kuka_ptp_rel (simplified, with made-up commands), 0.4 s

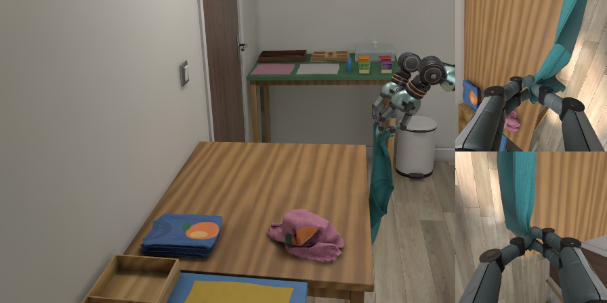R joints 25 -8 82 -1 -82 3, 639 -151 155, 43 13 -90, 90 -6 42, 0, tips 0 -7 146, 12 6 147, -12 6 147. L joints 30 -8 87 1 -87 5, 666 154 233, 50 -15 -85, -87 -8 -49, 0, tips 0 8 145, 12 -3 147, -12 -5 147. Torso joints 826. Base. Camera 920 1756 861, 15 -91 -39, -99 -13 -7

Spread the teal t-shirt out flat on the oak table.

R: PTP_REL {A1 -0.09, A2 -0.02, A3 0.19, A4 -0.02, A5 -0.07, A6 -0.02}
R: GRIP(0.3)
L: PTP_REL {A1 -0.08, A2 -0.02, A3 0.19, A4 -0.02, A5 -0.08, A6 -0.01}
SET_base({forward 56.9, left 0.0, turn_left 0.00})
